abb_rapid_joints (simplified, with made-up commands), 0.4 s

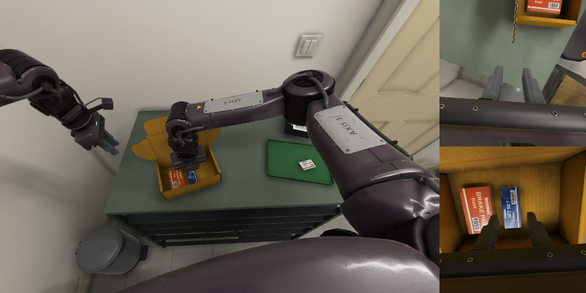R joints 87 13 -105 87 -70 -12 -20, 497 -9 80, 17 1 -98, 7 -100 0, 41. L joints 110 41 -117 83 -68 24 -132, 564 219 207, 1 -21 -98, -100 -7 0, 28. Torso joints 825. Base. Head -16 52. Camera 130 -19 669, 59 -17 -79, -27 -96 0
T_ROB_R: MoveAbsJ [86.6,13.5,-105.2,87.2,-70.3,-12.3,-20.4], v10, fine, tool0;
T_ROB_R: g_MoveTo 41.0;
T_ROB_L: MoveAbsJ [109.8,40.7,-117.2,83.5,-68.4,24.3,-131.7], v10, fine, tool0;
T_ROB_L: g_MoveTo 27.7;
Set_torso [825.1];
Set_base [0.0,0.0,0.0];
Set_head [-15.9,52.1];

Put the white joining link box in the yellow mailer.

T_ROB_R: MoveAbsJ [92.5,24.0,-107.1,97.2,-72.4,-10.0,-8.0], v200, fine, tool0;
T_ROB_R: g_MoveTo 66.0;
T_ROB_L: MoveAbsJ [109.8,40.6,-117.8,83.5,-67.8,24.4,-131.5], v10, fine, tool0;
Set_torso [827.8];
Set_base [-0.1,0.0,0.0];
